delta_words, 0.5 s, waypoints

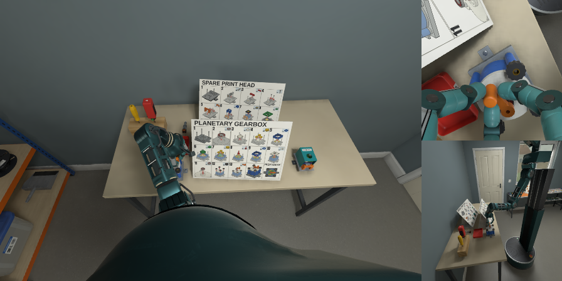R -150 736 405, 0 100 0, -86 0 -51, 16, tips 0 -16 153, 14 8 153, -14 8 152. Base. Camera 861, 0 82 57, 100 0 0

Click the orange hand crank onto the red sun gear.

R near 3t500501500i500500500m500500500
